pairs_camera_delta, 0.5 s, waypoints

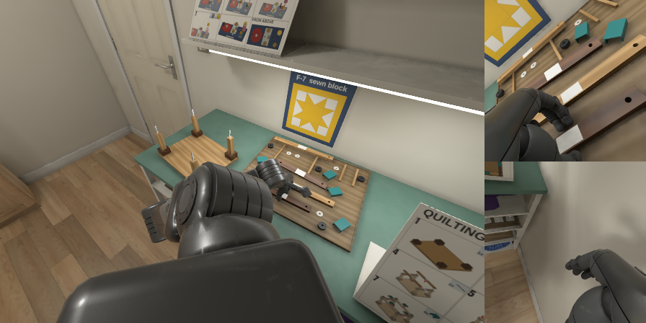R 355 576 2, -25 70 67, 97 17 19, 96, tips 15 -12 123, 21 106 124, 4 106 125, -13 107 122, -28 104 102. L 150 122 738, 0 72 69, -56 58 -60, 34, tips 15 -22 124, 24 -71 125, 6 -71 125, -10 -40 66, -21 -39 59. Base. Head 79 44. Camera 622, 0 -72 -69

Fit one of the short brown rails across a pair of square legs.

R: position x=+0 y=+0 z=+0 rotation rx=-0.1 ry=+0.2 rz=-0.3 | L: position x=+0 y=+1 z=+1 rotation rx=+0.2 ry=+0.0 rz=+0.4 grip=-22 thumb thumb_x=+0 thumb_y=-7 thumb_z=+0 index index_x=+0 index_y=+7 index_z=+0 middle middle_x=+0 middle_y=+7 middle_z=+1 ring ring_x=+0 ring_y=+0 ring_z=+0 little little_x=+0 little_y=+0 little_z=+0 | base forward=+0 left=+0 turn_left=+0.0
